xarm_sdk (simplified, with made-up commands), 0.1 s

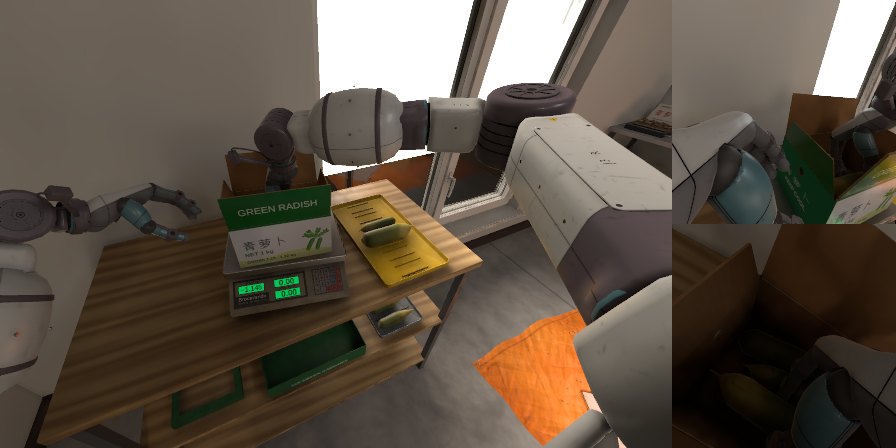R 723 -129 197, -43 7 -90, 89 -15 -44, 36, tips 22 28 153, 30 84 155, 6 84 155. L 729 89 270, -16 -70 -70, -94 33 -11, 58, tips 21 -19 153, 30 -97 155, 6 -97 154. Base. Head -24 39. Camera 158 -35 652, 71 -32 -63, -41 -91 0
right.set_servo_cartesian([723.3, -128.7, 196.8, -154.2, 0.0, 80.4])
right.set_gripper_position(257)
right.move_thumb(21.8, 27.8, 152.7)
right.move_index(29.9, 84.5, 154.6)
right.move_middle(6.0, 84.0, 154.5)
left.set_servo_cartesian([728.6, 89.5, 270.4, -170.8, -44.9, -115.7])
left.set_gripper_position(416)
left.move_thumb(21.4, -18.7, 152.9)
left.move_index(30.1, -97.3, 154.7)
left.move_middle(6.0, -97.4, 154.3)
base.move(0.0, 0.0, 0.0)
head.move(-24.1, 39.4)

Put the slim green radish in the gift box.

right.set_servo_cartesian([723.4, -128.7, 197.1, -154.0, -0.1, 80.4])
right.set_gripper_position(263)
right.move_thumb(21.8, 26.9, 152.7)
right.move_index(29.9, 85.3, 154.5)
right.move_middle(6.0, 84.9, 154.5)
left.set_servo_cartesian([728.7, 89.5, 270.3, -170.8, -44.9, -115.7])
left.set_gripper_position(530)
left.move_thumb(21.4, -9.4, 152.9)
left.move_index(30.1, -106.5, 154.7)
left.move_middle(6.0, -106.5, 154.3)
base.move(0.1, 0.1, 0.0)
head.move(-24.0, 39.2)
